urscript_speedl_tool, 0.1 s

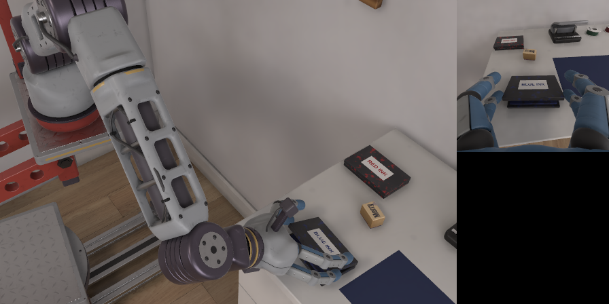R 144 704 489, 75 50 44, 51 0 -86, 105, tips 18 -60 147, 18 61 147, -18 62 146, -18 -62 147. Base. Camera 762, 0 71 70, 100 0 0

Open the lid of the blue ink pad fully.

speedl(in_tool([0.000, 0.000, 0.000, 0.00, 0.00, 0.00]), a=5)
rq_move(42)
set_thumb([0.000, 0.000, 0.000])
set_index([0.000, 0.000, 0.000])
set_middle([0.000, -0.011, 0.005])
set_ring([0.000, 0.000, 0.000])
set_base([0.000, 0.000, 0.00])
